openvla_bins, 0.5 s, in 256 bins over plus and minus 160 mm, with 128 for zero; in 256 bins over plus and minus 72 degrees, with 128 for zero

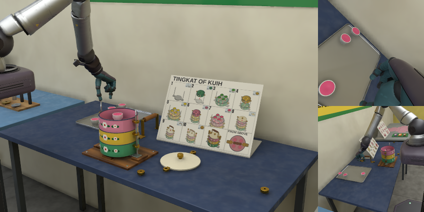R -255 -43 1849, 5 99 16, 61 -16 78, 32, tips 15 14 124, 15 79 126, 6 44 74, -10 40 66, -21 39 60. Base. Camera 659, -1 -95 -30

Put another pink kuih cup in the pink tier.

95 181 156 125 103 109 86 128 128 128 128 128 128 128 128 128 128 128 128 128 128 128 128 128 128
